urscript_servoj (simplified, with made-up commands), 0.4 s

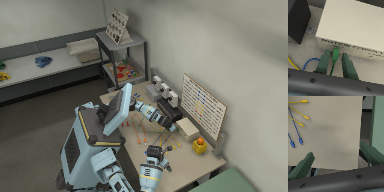R joints 133 88 -65 132 103 -97 31, 385 -375 195, 33 9 -94, 26 -97 0, 110. L joints 129 -5 -105 60 63 -65 76, 703 -66 49, 64 0 -77, 0 -100 -1, 29. Torso joints 303. Base. Camera 12 -962 1310, 32 71 -63, 89 -44 -4
right: servoj([2.3163, 1.5435, -1.1429, 2.3108, 1.7978, -1.6924, 0.5478])
right: rq_move(0)
left: servoj([2.2470, -0.0951, -1.8297, 1.0478, 1.0922, -1.1401, 1.3257])
left: rq_move(188)
set_torso([0.303])
set_base([0.000, 0.000, 0.0000])

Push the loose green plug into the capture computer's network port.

right: servoj([2.3187, 1.5426, -1.1407, 2.3101, 1.7999, -1.6953, 0.5484])
left: servoj([2.2787, -0.0738, -1.8267, 1.1169, 1.0992, -1.1700, 1.3595])
set_torso([0.302])
